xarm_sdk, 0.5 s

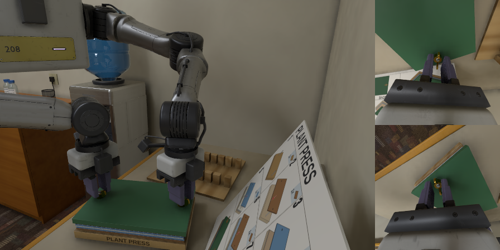R 465 4 79, 0 0 -100, -16 99 0, 20. L 614 133 81, 0 1 -100, -11 99 1, 20. Base. Camera 959 -150 392, -72 62 -32, 65 76 0
right.set_servo_cartesian([464.5, 4.2, 78.9, 179.9, -0.2, -170.9])
right.set_gripper_position(179)
left.set_servo_cartesian([613.7, 133.0, 81.0, 179.6, -0.1, -173.8])
left.set_gripper_position(179)
base.move(0.0, 0.0, 0.0)

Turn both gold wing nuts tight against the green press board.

right.set_servo_cartesian([463.5, 4.1, 78.8, 179.9, -0.2, -170.9])
right.set_gripper_position(0)
left.set_servo_cartesian([613.6, 133.0, 81.1, 179.6, -0.1, -173.7])
left.set_gripper_position(0)
